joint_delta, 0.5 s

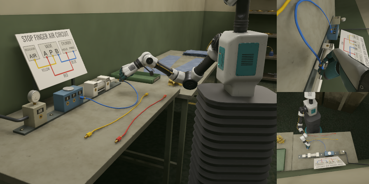R joints 22 30 102 33 -66 -61, 591 -396 90, 54 -46 -71, 62 78 -4, 4, tips 16 32 124, 16 58 125, 7 45 63, -10 42 56, -22 41 51. Torso joints 332. Base. Camera 509 1259 557, -2 -95 -31, -100 1 3

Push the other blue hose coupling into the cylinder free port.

R571502420643475341496t499513496i502489497m500500500r500500500l500500500 B500500500
